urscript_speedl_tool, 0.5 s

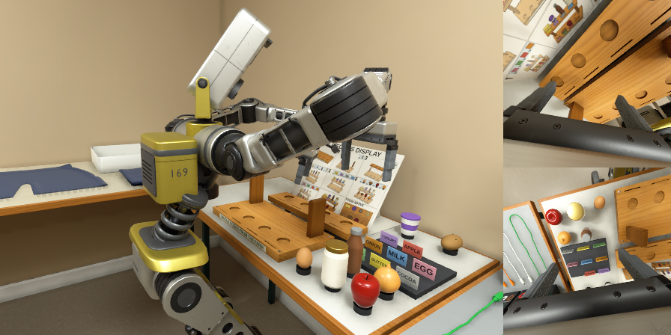R 281 178 737, 0 100 0, -54 0 84, 110. L 197 303 1119, -19 98 8, -40 0 -92, 110. Base. Camera 462, 1 24 97, 100 -3 0

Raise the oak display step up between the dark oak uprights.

speedl(in_tool([0.000, 0.000, 0.000, 0.00, 0.00, 0.00]), a=5) # right
rq_move(0) # right
speedl(in_tool([0.058, 0.006, 0.052, 0.08, 0.23, 0.69]), a=5) # left
rq_move(0) # left
set_base([0.000, 0.000, 0.000])
